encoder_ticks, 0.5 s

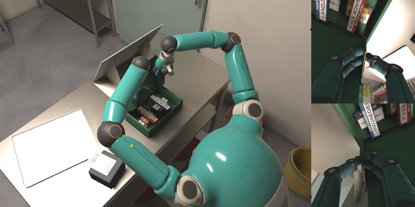R joints 144 68 -85 99 106 -97 -6, 527 -167 195, 21 -9 -97, 39 92 0, 0, tips 0 -10 145, 12 5 146, -12 6 146. L joints 147 48 -85 87 108 -95 1, 530 37 198, 22 6 -97, -36 93 -2, 0, tips 0 10 145, 12 -4 146, -12 -5 146. Torso joints 361. Base. Camera -66 545 1158, 41 -46 -79, -75 -67 0
3688,2817,1082,3170,3253,940,1985,0,0,-10,145,12,5,146,-12,6,146,3724,2594,1076,3040,3272,967,2061,0,0,10,145,12,-4,146,-12,-5,146,361,0,0,2048

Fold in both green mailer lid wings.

3672,2842,1105,3187,3250,950,1891,0,0,-10,144,12,4,146,-12,5,146,3710,2620,1096,3067,3264,976,1975,0,0,9,145,12,-3,146,-12,-4,146,361,0,0,2048
